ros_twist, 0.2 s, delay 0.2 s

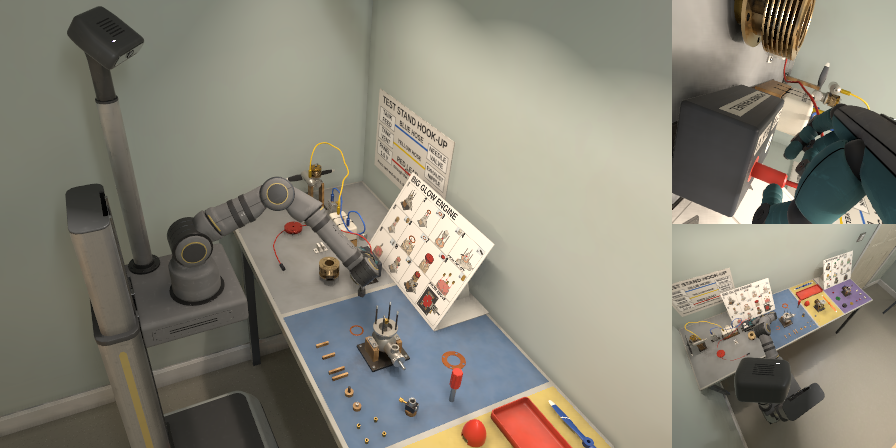R 583 -39 77, 79 34 -50, -34 94 9, 16, tips 13 20 91, 14 60 91, 5 37 61. Base. Camera -76 -1192 1108, 35 75 -57, 91 -41 2

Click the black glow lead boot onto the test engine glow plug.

twist: {linear: {x: -0.092, y: 0.035, z: 0.057}, angular: {x: -0.26, y: 0.38, z: 0.44}}
gripper: {position: 0.016}
thumb: {thumb_x: 0.000, thumb_y: 0.000, thumb_z: 0.000}
index: {index_x: 0.000, index_y: 0.000, index_z: 0.000}
middle: {middle_x: 0.000, middle_y: 0.000, middle_z: 0.000}
cmd_vel: {linear: {x: 0.000, y: 0.000}, angular: {z: 0.00}}
